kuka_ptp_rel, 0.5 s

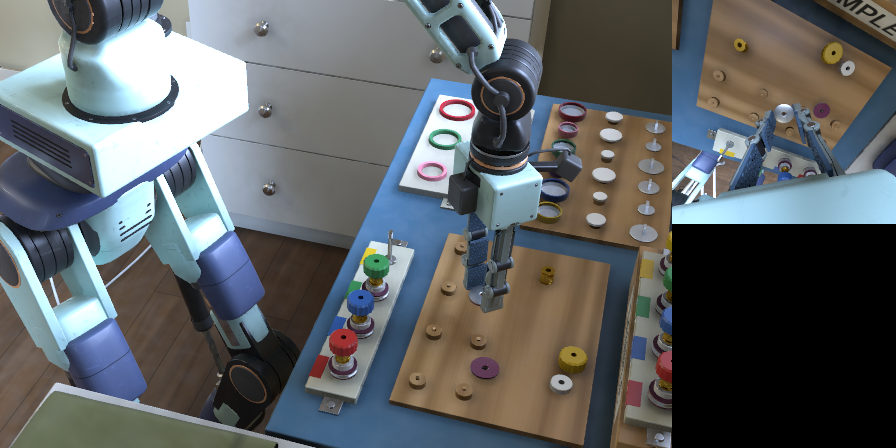R joints -2 41 14 100 -14 40 -37, 528 110 74, 1 0 -100, 87 -50 0, 32. Torso joints 373. Base. Camera 949 -699 873, -49 61 -62, 78 63 0

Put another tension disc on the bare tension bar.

PTP_REL {A1 -7.69, A2 -13.44, A3 -4.37, A4 20.00, A5 6.04, A6 -7.55, A7 23.90}
GRIP(21.2)
